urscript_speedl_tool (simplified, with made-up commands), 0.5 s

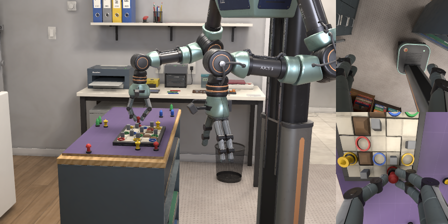R -121 397 1727, -3 100 0, -100 -3 2, 10, tips 0 -14 145, 12 14 146, -12 13 147. L 131 336 1088, 0 100 0, -30 0 96, 126, tips 0 75 145, 12 -74 147, -12 -74 147. Base. Camera 464, 0 21 98, 100 -1 0

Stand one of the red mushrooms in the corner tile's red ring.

right: speedl(in_tool([-0.002, 0.003, 0.016, 0.00, 0.00, 0.00]), a=5)
right: rq_move(255)
right: set_thumb([0.000, 0.000, 0.000])
right: set_index([0.000, 0.000, 0.000])
right: set_middle([0.000, 0.000, 0.000])
left: speedl(in_tool([0.000, 0.000, 0.000, 0.00, 0.00, 0.00]), a=5)
left: rq_move(0)
left: set_thumb([0.000, 0.000, 0.000])
left: set_index([0.000, 0.000, 0.000])
left: set_middle([0.000, 0.000, 0.000])
set_base([0.000, 0.000, 0.000])
